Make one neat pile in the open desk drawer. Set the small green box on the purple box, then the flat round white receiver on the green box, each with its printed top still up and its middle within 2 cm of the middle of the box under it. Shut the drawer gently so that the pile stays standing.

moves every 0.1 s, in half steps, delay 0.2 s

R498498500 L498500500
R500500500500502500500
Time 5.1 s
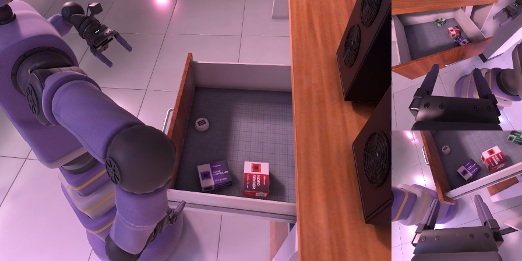C554 R468654312524566571591510460068e476572291 L433632411569546445438500422068e350629420

R512502503502508496500
R532506507507518493500
R552510508509532491500
R571512510513544489500
R589512511521556486500e484532479
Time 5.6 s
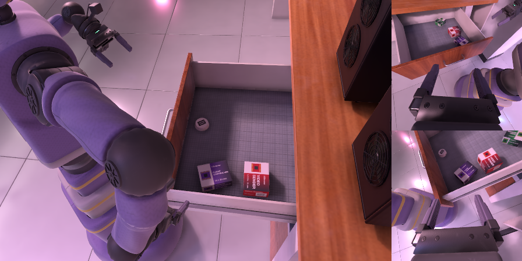C554 R472655313531564571588509454068e475573290 L433632411569546445438500422068e350629420

R603512512529566486500e480542476
R611510511535574487500 L496498500
R613506511543578489500
R611504513551582494500
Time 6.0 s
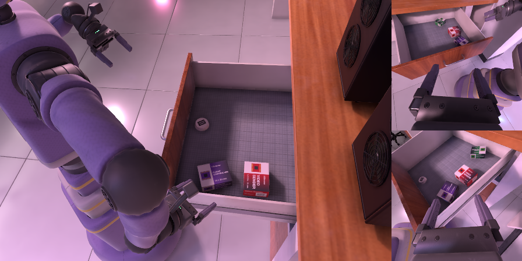C554 R491658315562549560564512424068e472580286 L433632411569546445438500422068e350629420

R605504520558582499500
R596504530564580503500e516562527
R585502541566574507500e527554542
R574498558567568511500e534544553
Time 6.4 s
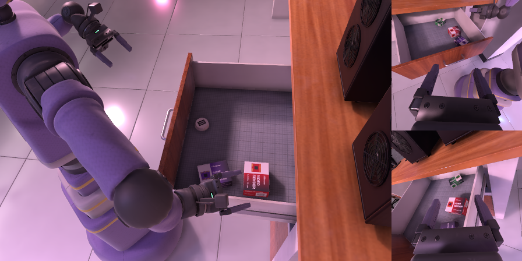C554 R516660318592529527513542410068e472593287 L433632411569546445438500422068e350629420

R559496571569562516500e535536559
R546490582565552517500e537522563
R533482587559542517500e535512563
R523476588553534518500e531502561
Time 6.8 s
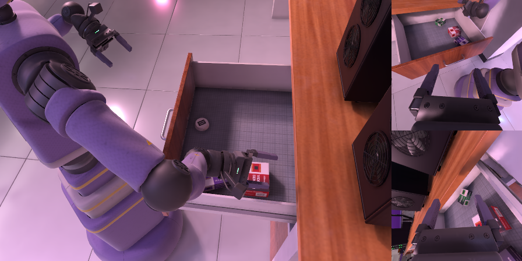C554 R533661330594533493469579447068e478603297 L433632411569546445438500422068e350629420

R513474583547528518500e528496556
R506474573537522515500e522492548
R501476558527514512500e517490537
R501480540519508508500e512492527
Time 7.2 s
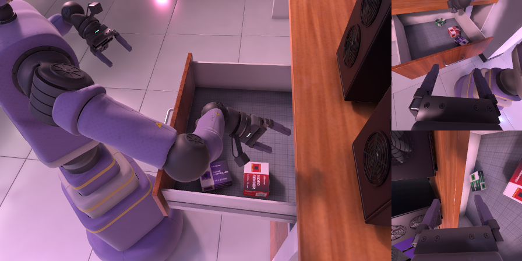C554 R539656349585550484449586494068e485604310 L433632411569546445438500422068e350629419

R498488520510504505500
R497494508
R498496500502500500500
R498498498
